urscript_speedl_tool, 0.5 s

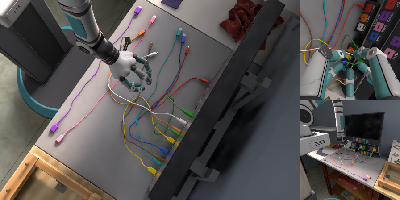R -18 1090 317, 65 69 -33, 23 -59 -78, 36, tips 0 -26 147, 24 -8 147, 16 21 147, -15 21 147, -24 -8 146. Base. Camera 1274, 1 98 22, 100 -1 0

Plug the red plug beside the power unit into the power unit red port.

speedl(in_tool([0.190, -0.039, 0.112, 0.10, 0.01, -0.08]), a=5)
rq_move(198)
set_thumb([0.000, 0.000, 0.000])
set_index([0.000, 0.000, 0.000])
set_middle([0.000, 0.000, 0.000])
set_ring([0.000, 0.000, 0.000])
set_little([0.000, 0.000, 0.000])
set_base([0.000, 0.000, 0.000])
